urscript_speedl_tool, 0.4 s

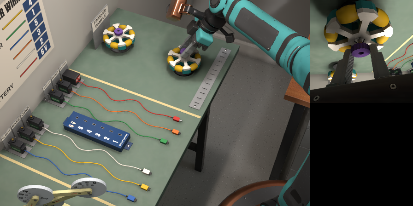R 74 1079 1081, -53 85 0, 1 0 -100, 28. Camera 1164, -2 78 62, 100 2 0

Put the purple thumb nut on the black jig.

speedl(in_tool([0.002, 0.000, 0.004, 0.00, 0.00, 0.00]), a=5)
rq_move(253)
